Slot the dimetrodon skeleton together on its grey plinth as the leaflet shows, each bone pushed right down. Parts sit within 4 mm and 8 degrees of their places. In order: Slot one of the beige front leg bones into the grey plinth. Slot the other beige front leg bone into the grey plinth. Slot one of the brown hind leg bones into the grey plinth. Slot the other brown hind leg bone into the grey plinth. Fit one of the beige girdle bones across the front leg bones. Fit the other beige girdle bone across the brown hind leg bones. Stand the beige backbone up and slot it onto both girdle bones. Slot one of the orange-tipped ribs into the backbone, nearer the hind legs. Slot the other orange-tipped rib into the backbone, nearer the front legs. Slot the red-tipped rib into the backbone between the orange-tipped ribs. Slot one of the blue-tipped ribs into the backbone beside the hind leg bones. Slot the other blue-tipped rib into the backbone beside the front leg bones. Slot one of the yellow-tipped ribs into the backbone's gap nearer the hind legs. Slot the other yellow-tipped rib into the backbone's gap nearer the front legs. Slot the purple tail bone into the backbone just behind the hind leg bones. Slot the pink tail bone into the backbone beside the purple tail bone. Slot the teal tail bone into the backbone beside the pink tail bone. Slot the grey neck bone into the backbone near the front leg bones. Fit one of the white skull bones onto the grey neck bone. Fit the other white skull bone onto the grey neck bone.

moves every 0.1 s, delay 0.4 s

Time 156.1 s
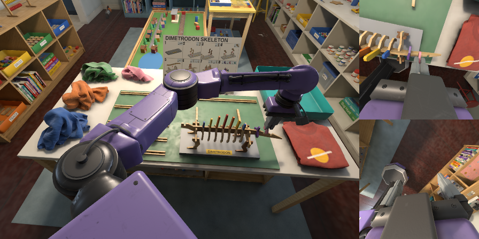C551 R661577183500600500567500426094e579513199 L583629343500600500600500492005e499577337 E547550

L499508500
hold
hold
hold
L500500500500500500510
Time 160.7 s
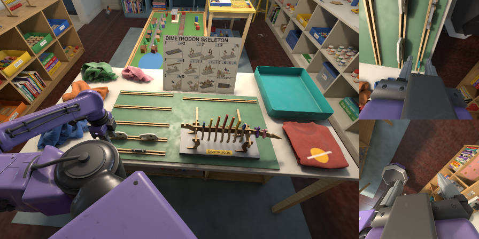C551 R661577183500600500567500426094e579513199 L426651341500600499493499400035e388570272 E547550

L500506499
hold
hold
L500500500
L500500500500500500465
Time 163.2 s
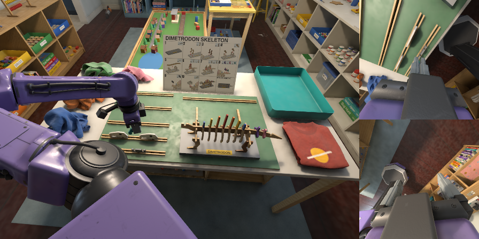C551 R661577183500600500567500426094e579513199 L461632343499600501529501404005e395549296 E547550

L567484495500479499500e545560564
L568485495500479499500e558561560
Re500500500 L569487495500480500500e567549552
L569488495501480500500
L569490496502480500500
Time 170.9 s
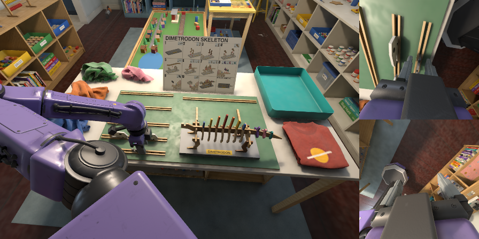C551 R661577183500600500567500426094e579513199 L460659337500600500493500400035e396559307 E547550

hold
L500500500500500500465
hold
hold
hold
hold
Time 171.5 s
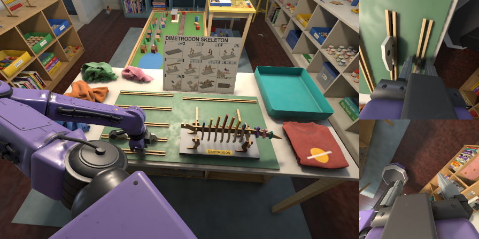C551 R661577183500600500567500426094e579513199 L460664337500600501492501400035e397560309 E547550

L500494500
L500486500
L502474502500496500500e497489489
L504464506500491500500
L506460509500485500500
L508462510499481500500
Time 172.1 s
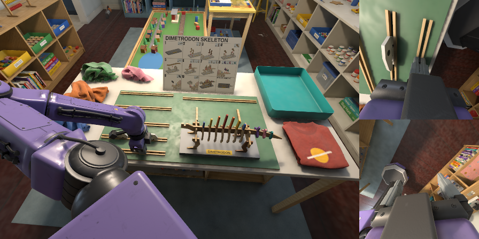C551 R661577183500600500567500426094e579513199 L460663337500600501492501400005e397560309 E547550

L509464510499478500500
L510466511500477500500
L512466511500476500500
L513467511500476500500
L515468511500477500500
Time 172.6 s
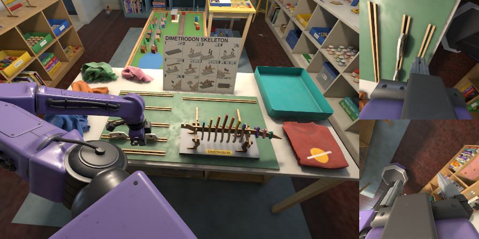C551 R661577183500600500567500426094e579513199 L461649340500600501507501400005e395556304 E547550

L516468512500477500500
L517469512500477500500
L518470511500477500500
L520471511500476500500
L523473510500477499500
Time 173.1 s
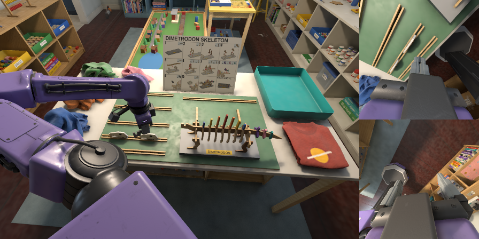C551 R661577183500600500567500426094e579513199 L466634344500600501542501409005e396554305 E547550

L525475510500477499500e513511525
L527477510500477499500e514521529
L530481509500477500500e517529534
L532485509500477500500e521533536
L534492508500477500500e526532536
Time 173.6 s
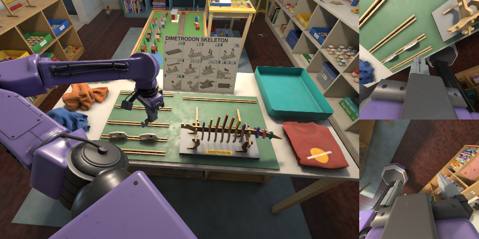C551 R661577183500600500567500426094e579513199 L475621349499600501571501429005e400554312 E547550

L536498507500477500500e530530534
L535507505500477500500
L534514504500477500500
L530523503501480500500
L526530502501484499500e520515514
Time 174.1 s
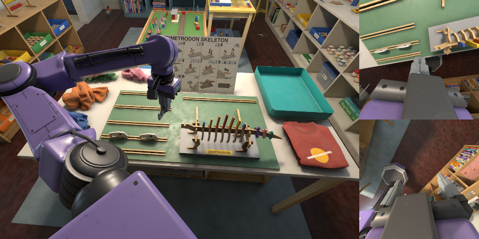C551 R661577183500600500567500426094e579513199 L488613353500600500591500458005e409566326 E547550

L518531501501490499500e511508509
L510525500
L503515500
L500507500
hold
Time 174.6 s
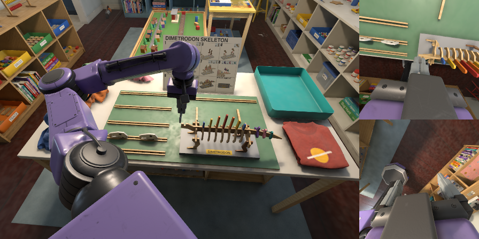C551 R661577183500600500567500426094e579513199 L502620355499600500599501488005e421576337 E547550

hold
hold
L500503500
L500506500
L500510500
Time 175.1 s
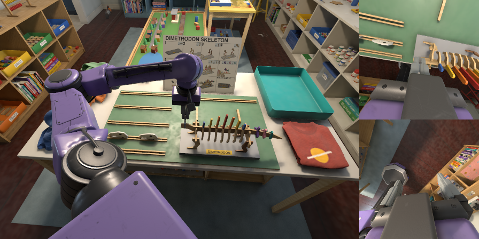C551 R661577183500600500567500426094e579513199 L505627355500600501600500493005e422577338 E547550

L500513499
L500514500
L500514500
L500511500
L500509500
hold
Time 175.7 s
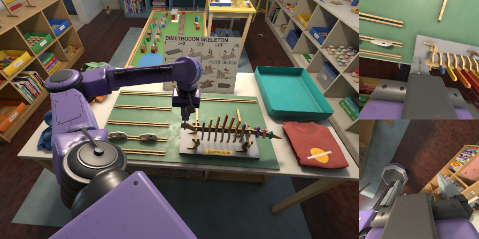C551 R661577183500600500567500426094e579513199 L505630355500600500600500492005e422578338 E547550

hold
hold
L500501500500500500511
hold
hold
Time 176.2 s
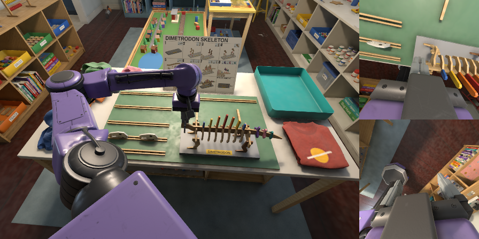C551 R661577183500600500567500426094e579513199 L505634355500600501600500492005e422578338 E547550

hold
L500497500
L500490500
L498482500500502500500
L494473500500507500500
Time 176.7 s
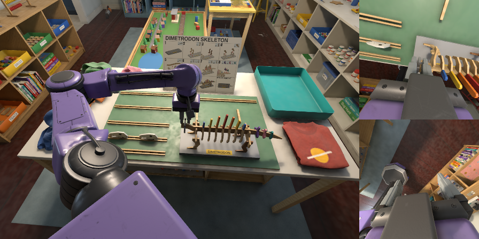C551 R661577183500600500567500426094e579513199 L505635355500600500600500492016e422578338 E547550

L488470499500513500500
L483473499499519500500
L478480499499522501500
L475487499500523501500
L473493499500523501500
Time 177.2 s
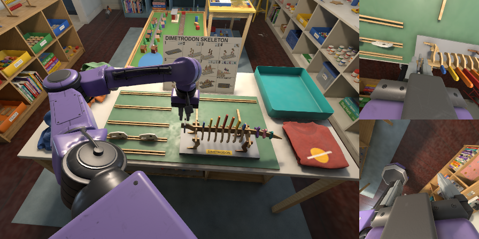C551 R661577183500600500567500426094e579513199 L504629355500600501599500490016e422577337 E547550

L472499499500523500500
L472502499499523500500
L472506499500522500500e480486478
L473509499500523500500e482485478
L474513499500523501500e483487479
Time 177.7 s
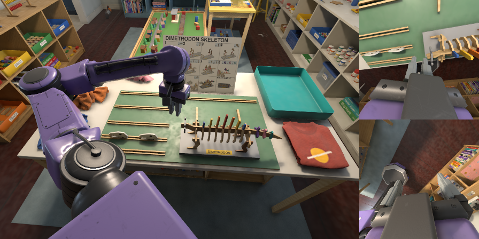C551 R661577183500600500567500426094e579513199 L493621355500600500590500456016e414572332 E547550

L476516499500523501500e485493481
L478518499500523500500e487495482
L480520500500523500519
L481522500500523500500
L483523499500523500500
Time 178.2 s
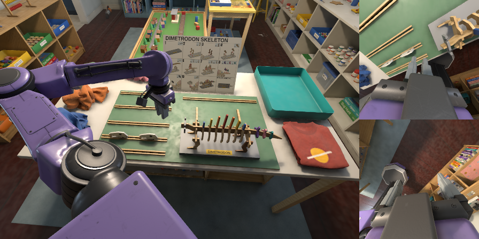C551 R661577183500600500567500426094e579513199 L482625354500600500569500428016e405566322 E547550

L485523499500523500500
L487524499500523500500
L488525500500523500500
L489526500500523500500
L491527500500522500500
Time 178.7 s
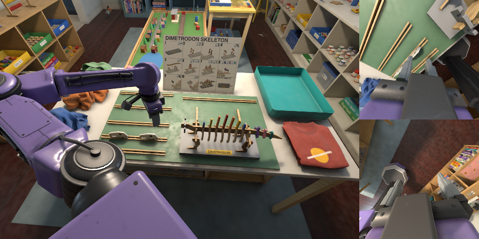C551 R661577183500600500567500426094e579513199 L473634354500600500540500408035e400564316 E547550

L492530499500521500500
L494534499500517500500
L496535500500512500500
L497529500
L499520500
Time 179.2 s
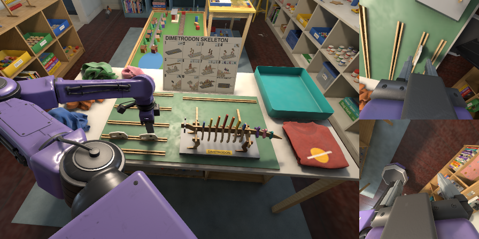C551 R661577183500600500567500426094e579513199 L468645354500600500506500400035e399565314 E547550

L499510500
hold
hold
hold
L500500500500500500465
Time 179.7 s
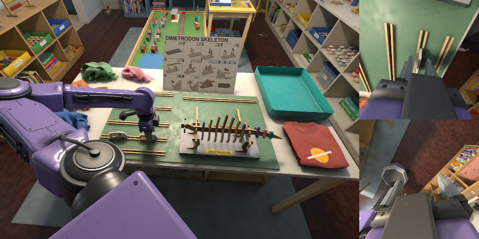C551 R661577183500600500567500426094e579513199 L467658354500600500492500400035e400567316 E547550

hold
hold
hold
hold
L501495500
L501488500
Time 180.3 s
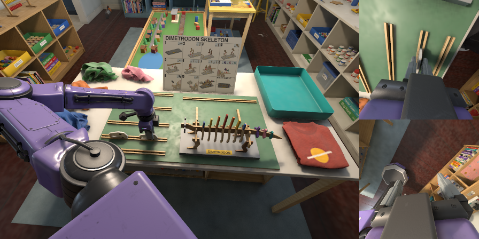C551 R661577183500600500567500426094e579513199 L467658354500600500493500400005e400568317 E547550

L504474500
L508460500
L515449500
L520444500
L526443501
L530444500
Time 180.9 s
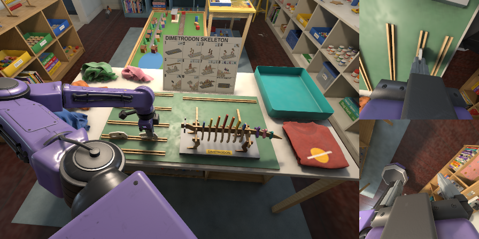C551 R661577183500600500567500426094e579513199 L467655354500600500492500400005e400567315 E547550

L536447501
L541451501
L548460501
L553471501
L550488501
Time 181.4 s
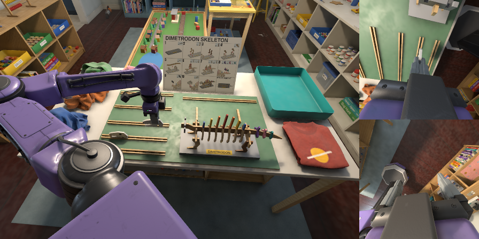C551 R661577183500600500567500426094e579513199 L476631354500600500493500400005e401567317 E547550

L542505501
L528515500
L514517500
L504512500
L500507500
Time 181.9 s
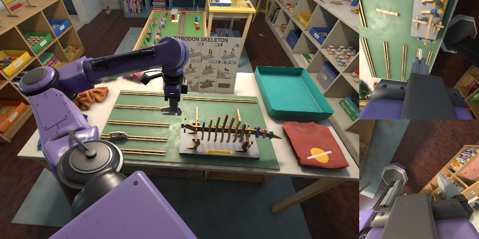C551 R661577183500600500567500426094e579513199 L494615354500600500493500400005e416572334 E547550

hold
hold
hold
L500502500498500500500
L499506501496500500500
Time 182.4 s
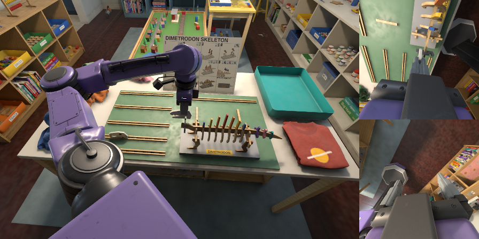C551 R661577183500600500567500426094e579513199 L503621355500600500493500400005e421575337 E547550

L499511501495500501500
L499515501495500501500
L500514501
L500511500
L500506500
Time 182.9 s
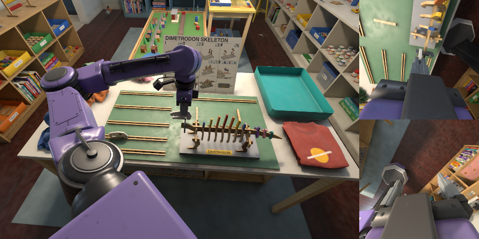C551 R661577183500600500567500426094e579513199 L503622355500600497493497400005e422575338 E547550

hold
L500501500
hold
hold
L500502499502500500500
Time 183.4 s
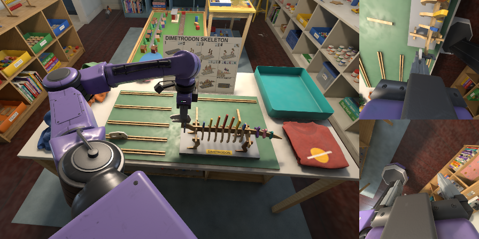C551 R661577183500600500567500426094e579513199 L503627355499600494492494400005e422576338 E547550

L500504498504500499500
L500505498506500499500
L500504498505500499500
L500503499
hold
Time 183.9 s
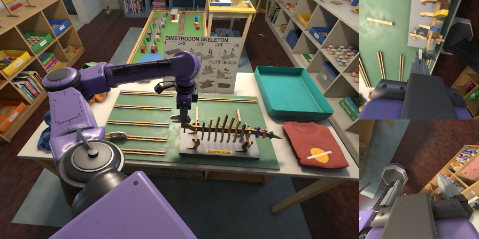C551 R661577183500600500567500426094e579513199 L503627355499600495492495400005e422576338 E547550

hold
hold
L500500500501500500513
hold
hold
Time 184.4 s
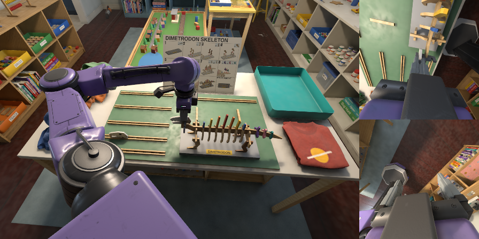C551 R661577183500600500567500426094e579513199 L503629354500600500493500400005e421576337 E547550

hold
L500495500
L500488500
L494479500
L483473500
L467474501
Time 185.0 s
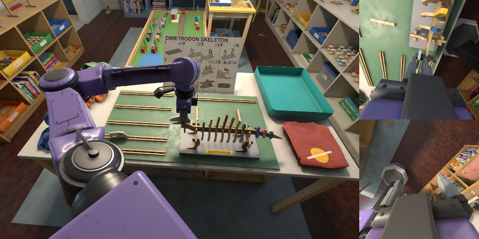C551 R661577183500600500567500426094e579513199 L503629354500600501493501400018e421576337 E547550

L451482501e463480467
L439494501e455476455
L434505501499500501500e456476449
L434514501e462480447
L436520502
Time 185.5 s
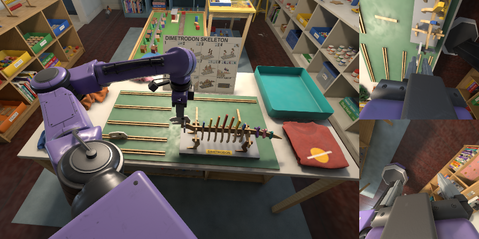C551 R661577183500600500567500426094e579513199 L498621354500600501493501400018e416573334 E547550

L438525502
L440529502
L442534501500500500517
L444538501
L447541501
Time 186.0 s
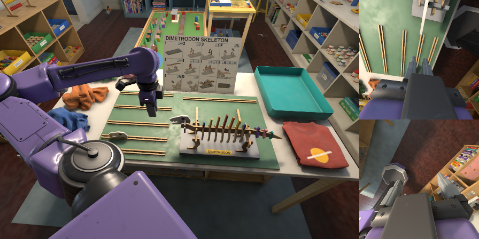C551 R661577183500600500567500426094e579513199 L471623355500600500493500400018e398564313 E547550

L450545501
L458546500
L468545500
L480538500
L490529501
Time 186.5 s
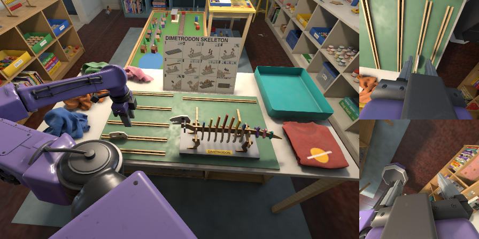C551 R661577183500600500567500426094e579513199 L445638357501600500492500400035e391564295 E547550

L497518501
hold
hold
L500500500
hold
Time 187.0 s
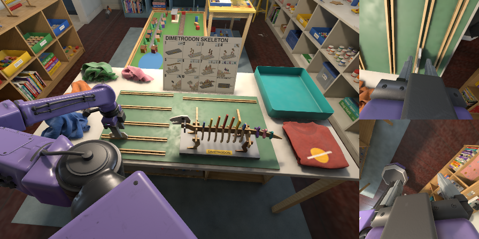C551 R661577183500600500567500426094e579513199 L432656357500600500492500400035e390568292 E547550

hold
L500500500500501500465
hold
hold
hold
hold
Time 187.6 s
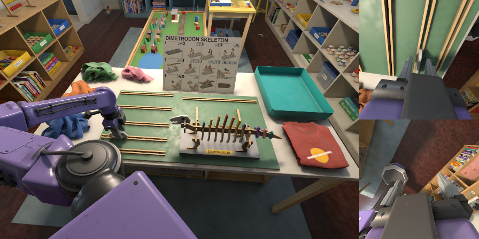C551 R661577183500600500567500426094e579513199 L432658357500600500492500400035e390568293 E547550

hold
L500495500
L500488500
L505475499
L514462497
L525452495
L535450492
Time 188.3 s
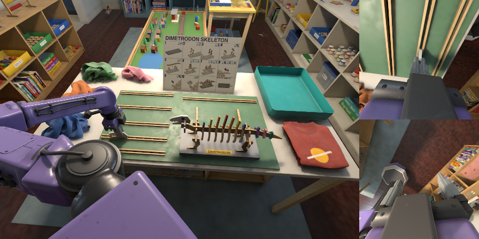C551 R661577183500600500567500426094e579513199 L432658357500600500492500400005e390568293 E547550

L543451491
L548454491
L551457491
L553460490
L556463490
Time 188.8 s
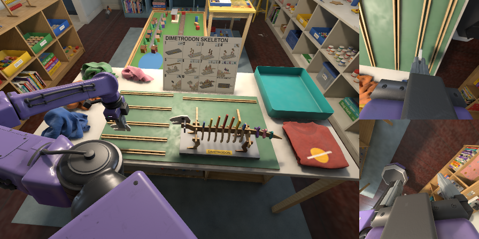C551 R661577183500600500567500426094e579513199 L441640355500600501492501400005e390564291 E547550

L558466490
L561470490
L563475490
L565482491e537525560
L566491491e546534561
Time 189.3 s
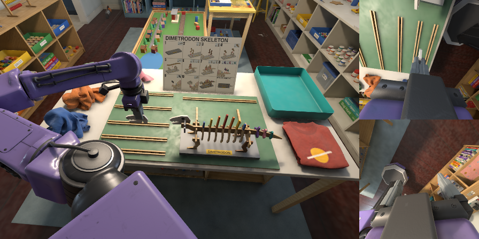C551 R661577183500600500567500426094e579513199 L464621351500600501492501400005e394560302 E547550

L561502493
L550514495
L534521497
L518521498
L506516499
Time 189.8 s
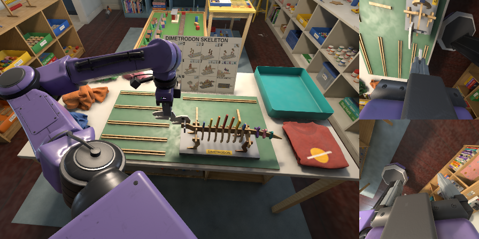C551 R661577183500600500567500426094e579513199 L491613347500600500492500400005e408567326 E547550

hold
hold
hold
hold
L499503500500499500500
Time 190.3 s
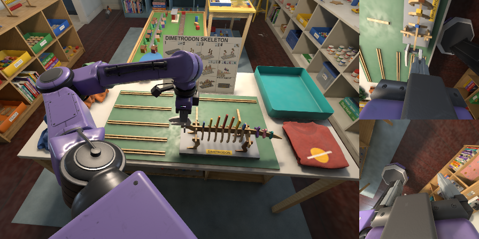C551 R661577183500600500567500426094e579513199 L503620345500600500492500400005e420575336 E547550

L499506500500498500500
L499512500
L500515500
L500515500
L500511500
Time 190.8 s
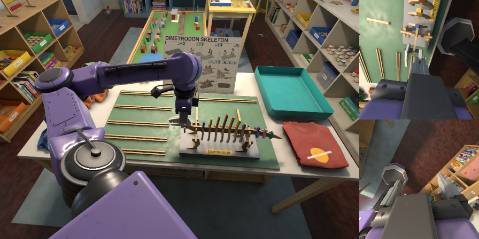C551 R661577183500600500567500426094e579513199 L502621345500600500492500400005e419575336 E547550

L500507500
hold
hold
hold
L500502500
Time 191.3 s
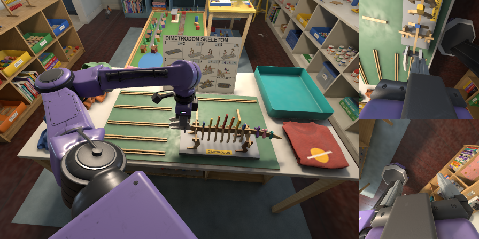C551 R661577183500600500567500426094e579513199 L502627345500600500493500400005e419575336 E547550

L500504500
L500505500
L500505500
hold
hold
hold
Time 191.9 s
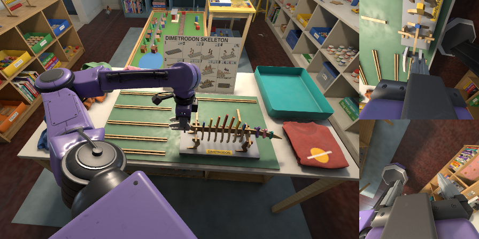C551 R661577183500600500567500426094e579513199 L502628346500600500493500400005e419575336 E547550

L500500500500500501513
hold
L500500500
hold
L500499500
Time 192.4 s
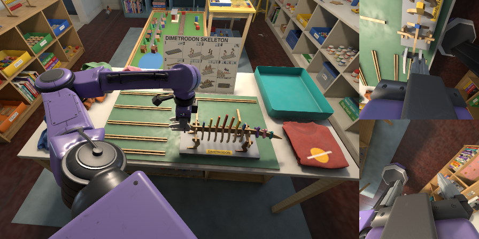C551 R661577183500600500567500426094e579513199 L502629346500600500493500400005e419575336 E547550

L500494500
L499486500
L494474501
L486463503
L475458505
L464459508500500500540
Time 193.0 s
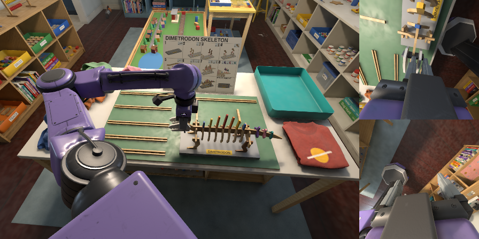C551 R661577183500600500567500426094e579513199 L502629346499600500493500400018e419575336 E547550

L457463510500500500540
L453468511500500500540
L456474511500500500536
L462480510e480488473
L473486508
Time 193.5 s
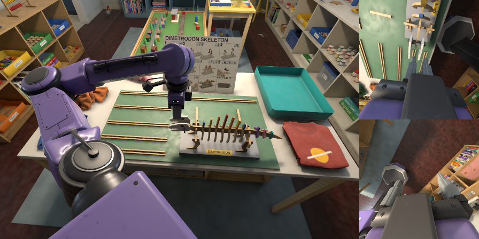C551 R661577183500600500567500426094e579513199 L495614347500600501493501400030e413571332 E547550

L482491505
L491495503
hold
hold
hold
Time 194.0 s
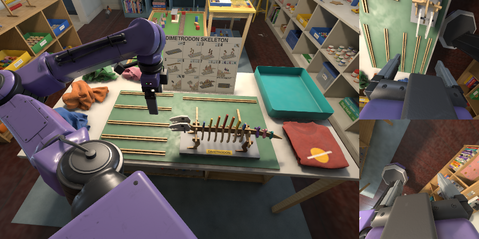C551 R661577183500600500567500426094e579513199 L478603352500600501493501400094e402566319 E547550

hold
hold
hold
hold
hold
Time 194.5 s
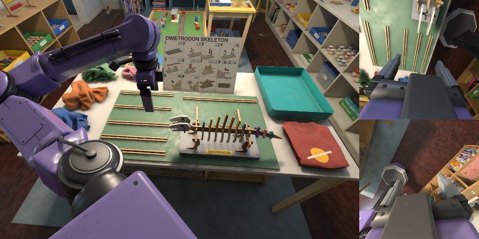C551 R661577183500600500567500426094e579513199 L475602353500600501493501400094e401565317 E547550

hold
hold
hold
hold
hold
